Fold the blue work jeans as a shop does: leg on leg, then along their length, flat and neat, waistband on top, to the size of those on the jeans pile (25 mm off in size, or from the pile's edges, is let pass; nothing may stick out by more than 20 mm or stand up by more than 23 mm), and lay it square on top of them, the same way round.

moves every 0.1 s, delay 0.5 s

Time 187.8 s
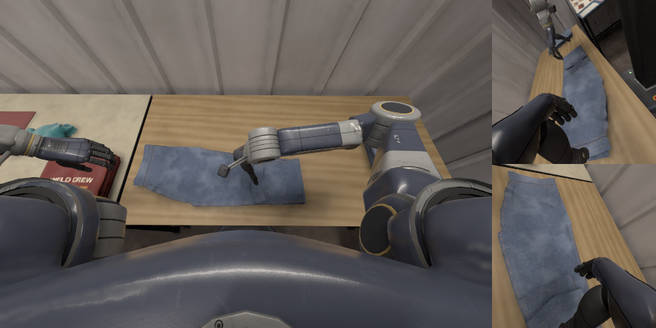C566 R501636301517595475447530579096t515488623i521605624m504606625r488607622l472605602e584580308 L380624299500600500401500484055t515488625i521419625m504418625r488418621l472416609e377572227 E500566

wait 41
R504501499501502501500
R507503499502504502500
R511506499503506502500e511501494
R514508499504508502500
R516509500505509502500
R518509499506510503500
R519510500506511503500
R518511499505511502500
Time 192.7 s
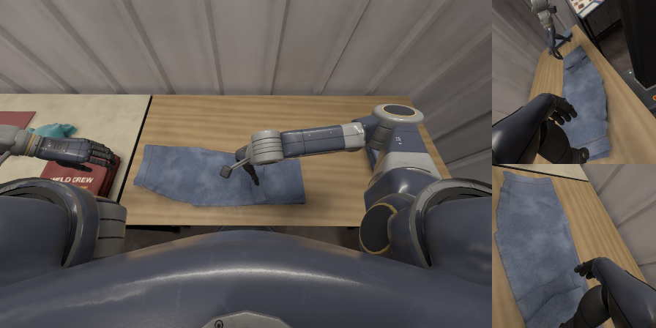C566 R503638301514596477451527583096t515488623i521605624m504606625r488607622l472605602e587581306 L381624299500600500401500484055t515488625i521419625m504418625r488418621l472416609e377572227 E500566

R518511499505511502500
R518512499506511501500
R518514499506510501500
R517516499506510501500e510505488
R517519498506510499500
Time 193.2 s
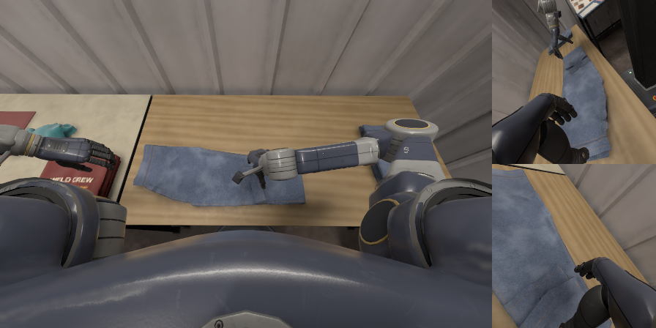C566 R512644302505599485467516593096t515488623i521605624m504606625r488607622l472605602e596585298 L380624299500600500401500484055t515488625i521419625m504418625r488418621l472416609e377572227 E500566

R517521498506510497500
R516522499505510495500
R513523499504508493500
R509524498503505494500
R507523498502503496500
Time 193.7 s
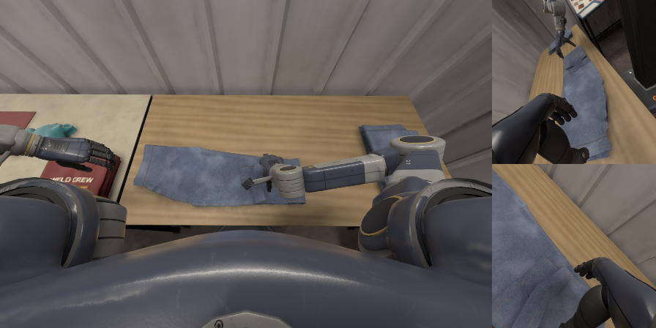C566 R521652302502600496487504599096t515488623i521605624m504606625r488607622l472605602e601590290 L380624300500600500401500484055t515488625i521419625m504418625r488418621l472416609e377572227 E500566

R505519499501502498500
R503514499
R502508499
hold
hold
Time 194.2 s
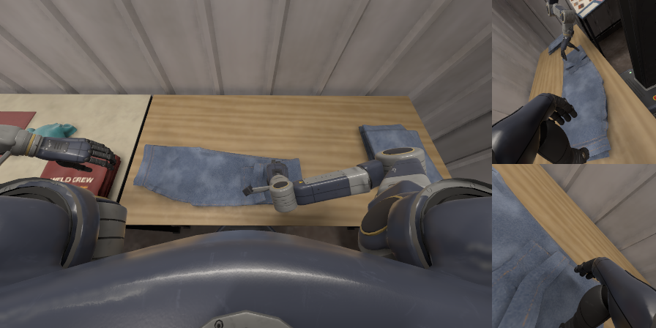C566 R528665302511599502500498600096t515488623i521605624m504606625r488607622l472605602e598597287 L380624300500600500401500484055t515488625i521419625m504418625r488418621l472416609e377572227 E500566

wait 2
R500501499e498499503
R500502499
R501503499
R501503499
R501502499
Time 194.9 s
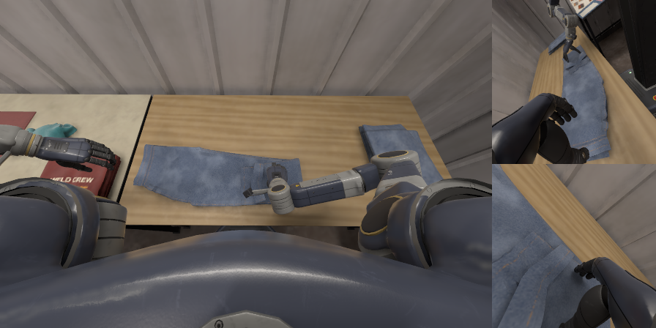C566 R528669302512599502501498600096t515488623i521605624m504606625r488607622l472605602e597599286 L380624300500600500401500484055t515488625i521419625m504418625r488418621l472416609e377572227 E500566

R501502499
R501503499
R501503499
R501503500
R501503500
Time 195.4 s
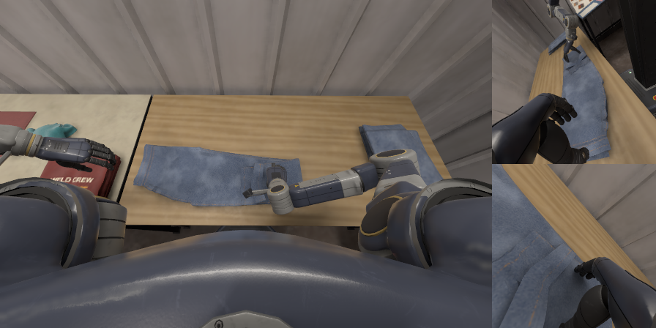C566 R528671302512599502501498600096t515488623i521605624m504606625r488607622l472605602e596599287 L380624300500600500401500484055t515488625i521419625m504418625r488418621l472416609e377572227 E500566

R500503499
R500503499
R501503499
R501503499
R501503499
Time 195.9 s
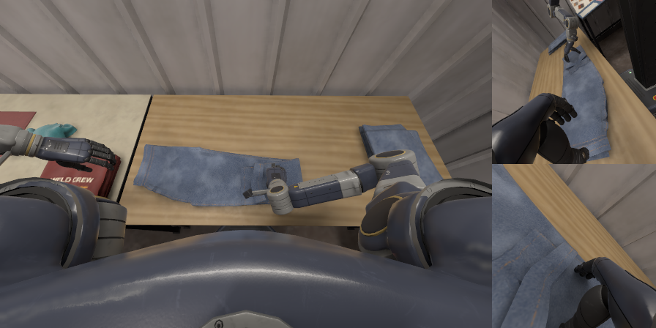C566 R528673303512599502501498600096t515488623i521605624m504606625r488607622l472605602e596599287 L380624300500600500401500484055t515488625i521419625m504418625r488418621l472416609e377572227 E500566

R501504499
hold
R501499499i501502499
Rm501500500
Rt501501500
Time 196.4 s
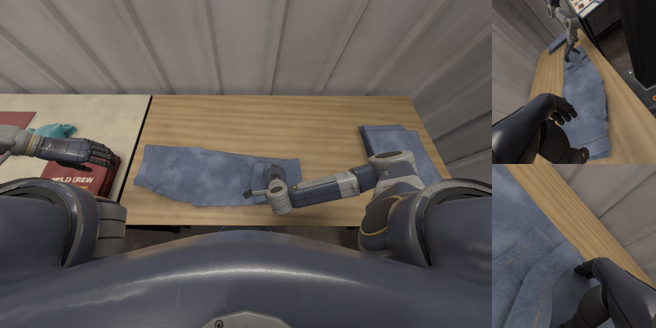C566 R528674303512599502501497600096t515488623i521605624m504606625r488607622l472605602e596600287 L380624300500600500401500484055t515488625i521419625m504418625r488418621l472416609e377572227 E500566

Ri501503499m501501500
Rt501501500
Rt502502500i501504498
Rt502503500i501503499
Rt502504501
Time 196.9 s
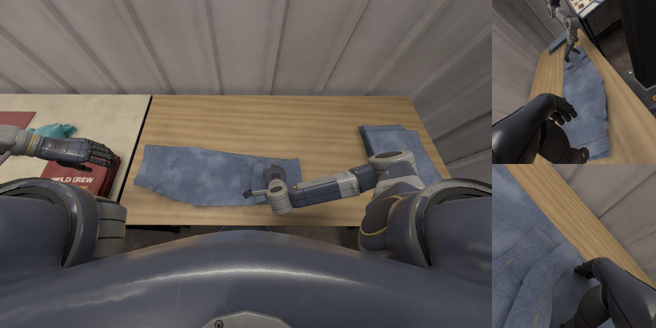C566 R528674303512599502501498600096t515487623i521604625m504606625r488607622l472605602e596600286 L380624300500600500401500484055t515488625i521419625m504418625r488418621l472416609e377572227 E500566

hold
Rt501503501
hold
Rm500499501
Rt501503501i500499500
hold
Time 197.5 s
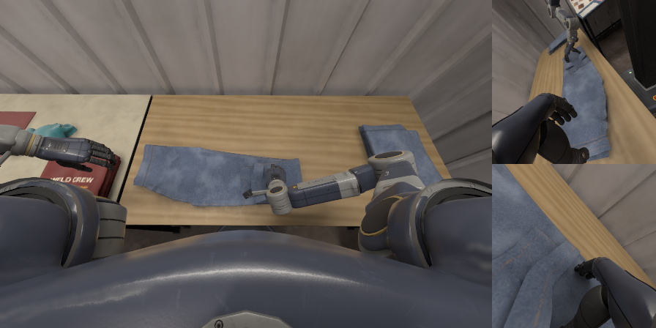C566 R528674302512599502501498600096t515489623i522608623m504607625r488607622l472605602e596600287 L380624300500600500401500484055t515488625i521419625m504418625r488418621l472416609e377572228 E500566

hold
Ri500499501
hold
Ri500498501m500500499
hold
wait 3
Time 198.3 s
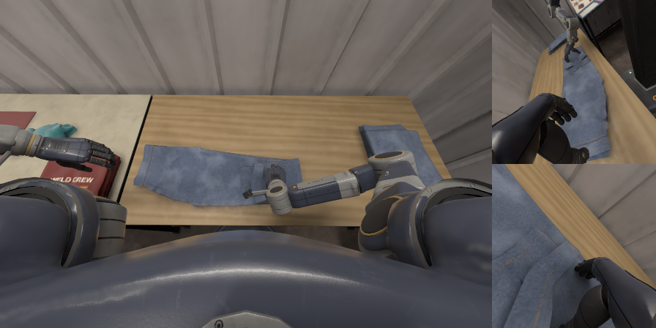C566 R528674303512599502501498600096t515490623i521607624m504606626r488607622l472605602e596600287 L380624300500600500401500484055t515488625i521419625m504418625r488418621l472416609e377572228 E500566

Ri500498500
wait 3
Ri499499501m500500501
hold
hold
R500499499i500499500m500499500
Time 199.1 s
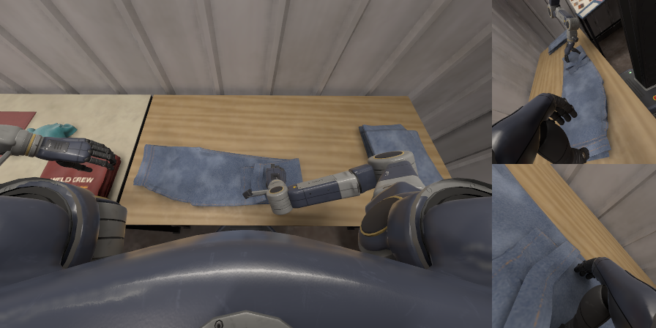C566 R528674303512599502501498600096t515490623i521605624m504606625r488607622l472605602e596600287 L380624300500600500401500484055t515488625i521419625m504418625r488418621l472416609e377572228 E500566

R499497500
R496497500499501500500
R492498499i500503498
R490499499i501505498
R489499499t501500500i501507498m500501500
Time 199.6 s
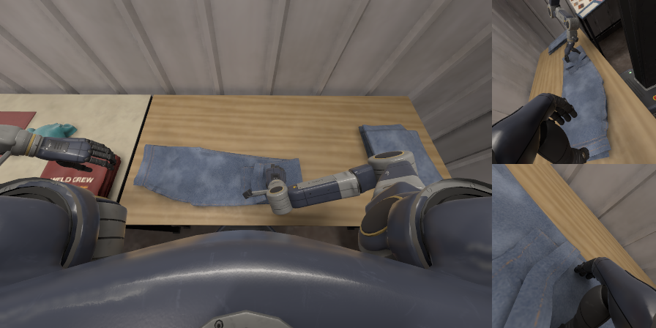C566 R528674302512599502501498600096t515490623i521604625m504606626r488607622l472605602e596600287 L380624300500600500401500484055t515488625i521419625m504418625r488418621l472416609e377572228 E500566

R488500499i501507497
R488500499t501499500
R488499499t500497500i500502500
R488499499
R489499500501500500500t499498500i500501500
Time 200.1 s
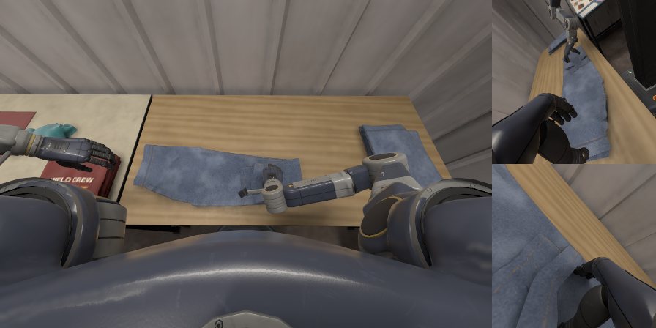C566 R522673302512599501501499600096t516492623i521604625m504606626r488607622l472605602e592603286 L380624300500600500401500484055t515488625i521419625m504418625r488418621l472416609e377572227 E500566

R489499499
R488499499t500499500
R488499499
R489499499
R489499500
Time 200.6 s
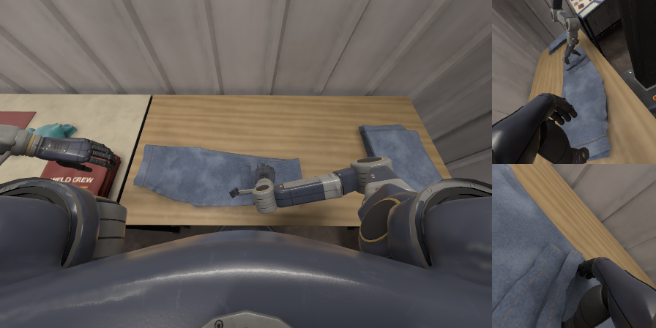C566 R515672303512599502502498600096t515488623i521606624m504607626r488607622l472605602e586608286 L380624300500600500401500484055t515488625i521419625m504418625r488418621l472416609e377572227 E500566

R488499500e488504502
R488499499
R489500499
R489500499
R488499499
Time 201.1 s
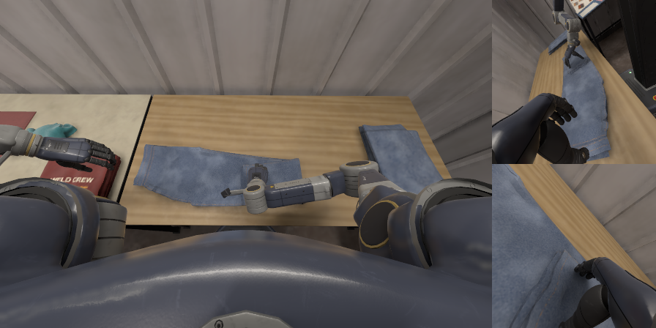C566 R509672303512599502501498600096t515488623i521606624m504607626r488607622l472605602e580612285 L380624300500600500401500484055t515488625i521419625m504418625r488418621l472416609e377572227 E500566

R488499499
R490499499
R491500499
R493500499
R496499499
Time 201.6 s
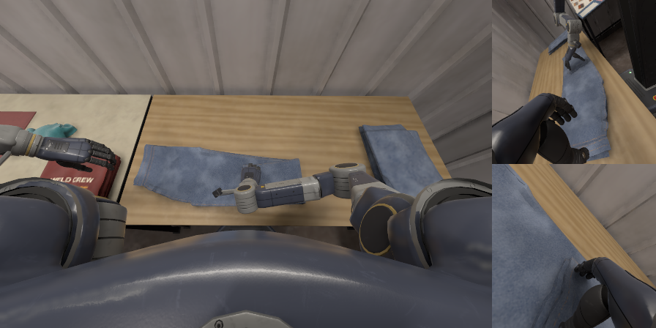C566 R502672303512599502501498600096t515488623i521606624m504607626r488607622l472605602e573615285 L381624300500600500401500484055t515488625i521419625m504418625r488418621l472416609e377572227 E500566

R498499500
hold
R501500499
hold
hold
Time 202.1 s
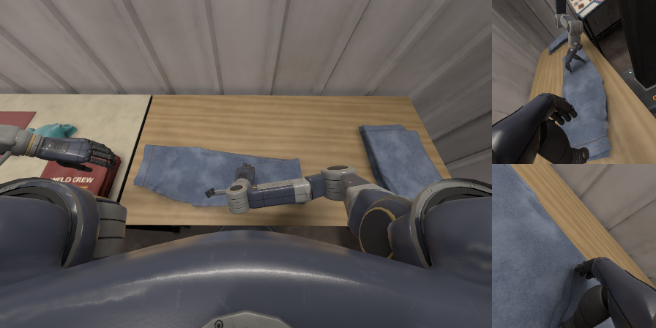C566 R497672303512599502501498600096t515488623i521606624m504607626r488607622l472605602e569617284 L381624300500600500401500484055t515488625i521419625m504418625r488418621l472416609e377572227 E500566

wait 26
Re501505492
Re502512479
Re502516470
Re501515467
Re499513467
Re497511469
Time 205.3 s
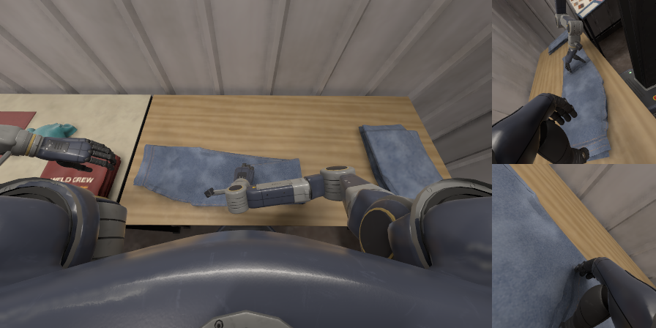C566 R497672303512599502501498600096t515488623i521606624m504607626r488607622l472605602e569617282 L381624300500600500401500484055t515488625i521419625m504418625r488418621l472416609e377572227 E500566

R499498499e495508479 L502503502500502500500
R497494499e494504490 L503507506500505500500
R496489499 L504512510500508499500
R497483499 L505518514501509499500
R498473499500499500500 L507524519501508499500
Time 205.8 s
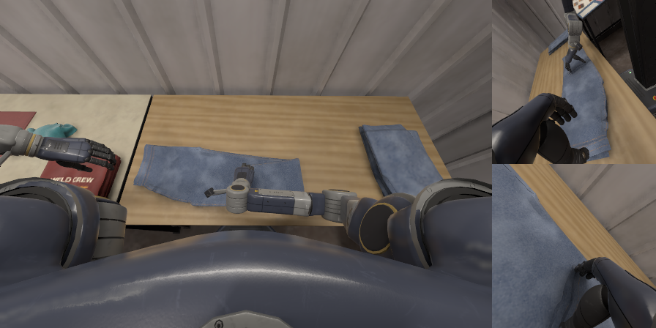C566 R497672303512599502501498600096t515488623i521606624m504607626r488607622l472605602e569625265 L381624300500600500401500484055t515488625i521419625m504418625r488418621l472416609e377572227 E500566

R501465499500498501500 L508527522500507500500
R510465499499495502500 L508525520500504500500e501508526
R520468500499491503500 L507519516
R526472501499488504500 L506514512
R528476500499487504500 L505512510
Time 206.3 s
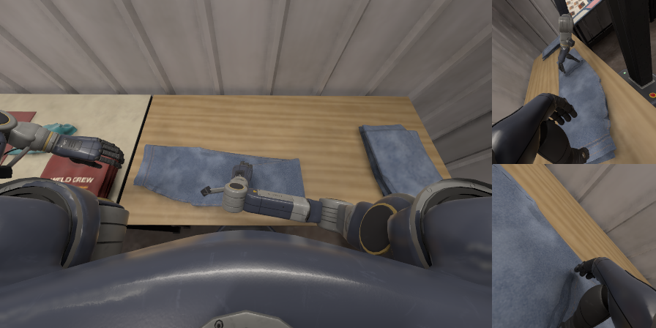C566 R495663303512599502501498600096t515488623i521606624m504607626r488607622l472605602e565627262 L383633307502600500400502497055t515488625i521419625m504418625r488418621l472416609e376576238 E500566

R529478499498487503500 L504510509
R529480499498487503500 L503510508
R529481500499487503500 L503510507
R530482500499487502500 L503509506
R532484499499487502500 L503509505
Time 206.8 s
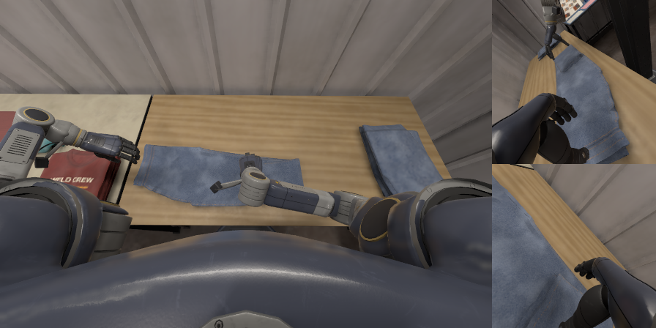C566 R505646303506600502483499599096t515488623i521606624m504607626r488607622l472605602e581620268 L386644316502600500400502501055t515488625i521419625m504418625r488418621l472416609e377580248 E500566

R534485499499487501500 L503510504
R536487499499487501500 L502510503
R538488498499487501500 L502509502
R539489496500487500500 L502509502
R540491496500487500500 L501509502e502502506
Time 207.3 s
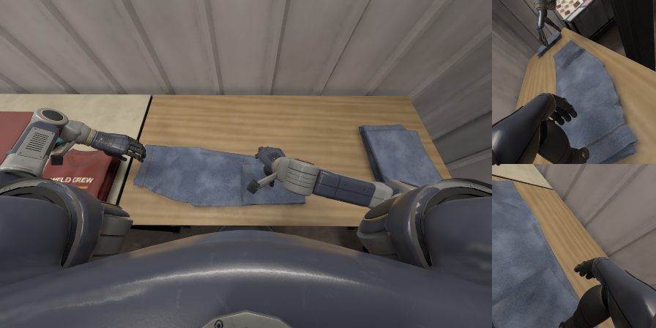C566 R521636303501600501459500591096t515488623i521606624m504607626r488607622l472605602e608601265 L387650320503600500400503501055t515488625i521419625m504418625r488418621l472416609e379583253 E500566

R538492496499488501500 L501508501e501500505
R534493496499489501500 L501507501
R531494497500491500500 L501506501
R529495498501493500500e491452489 L501505501
R527496498500493500500e496483477 L501504500
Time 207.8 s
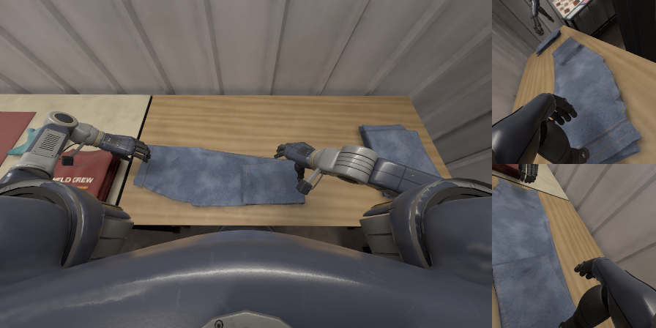C566 R542630302501600500437501577096t515488623i521606624m504607626r488607622l472605602e627566246 L387656322502600500400502501055t515488625i521419625m504418625r488418621l472416609e380585256 E500566

R527496496500493500500e498508468 L501504499
R532495495500491500500e499523460 L501505500
R538495494500489501500e497525461 L501506500
R541495494500488501500 L501506500
R541496495500489500500 L501507501
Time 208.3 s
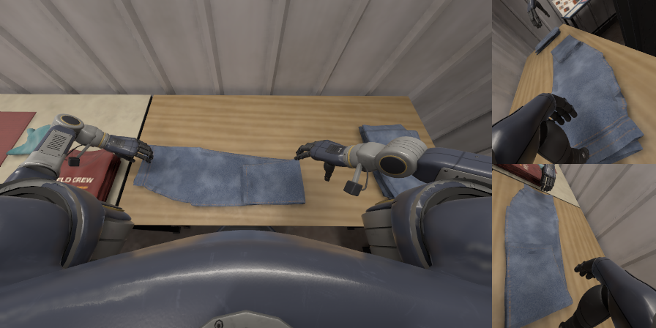C566 R559627301501600500425501566096t515488623i521606624m504607626r488607622l472605602e625535237 L388659323502600500400502501055t515488625i521419625m504418625r488418621l472416609e381586258 E500566

R541498495500490499500e497502492 L500507501
R542499494499491499500e499492500 L500506500
R542499493499491500500e500495501 L500506499
R542500493500491500500e501500502 L501506498
R542501493500492499500e502504504 L501506498
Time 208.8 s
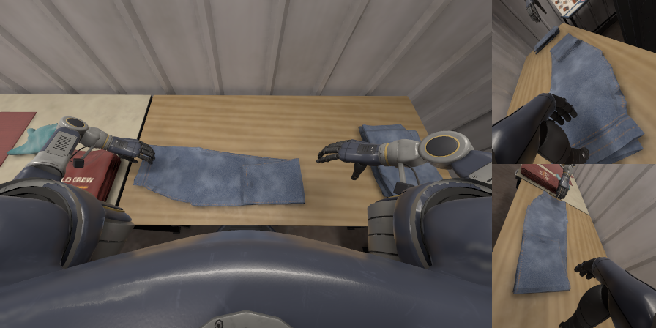C566 R579624299500600500414499550096t515488623i521606624m504607626r488607622l472605602e623547219 L388663324502600500400502501055t515488625i521419625m504418625r488418621l472416609e382588260 E500566

R542500494500493499500e503505506 L500505499
R539500494500494500500e503504507 L500505500
R534500494499495500500 L500504500
R526500494499497499500 L500503499
R519500495500498499500
